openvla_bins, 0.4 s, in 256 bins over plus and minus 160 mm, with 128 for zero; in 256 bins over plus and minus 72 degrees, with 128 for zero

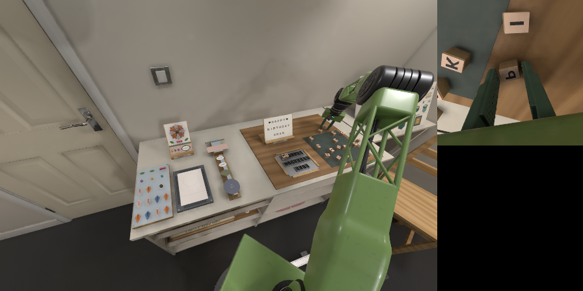R 747 -122 1033, 0 69 73, -82 -42 39, 33. Base. Camera 687, 0 -69 -73

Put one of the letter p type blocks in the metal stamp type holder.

128 129 130 128 128 128 0 128 128 128
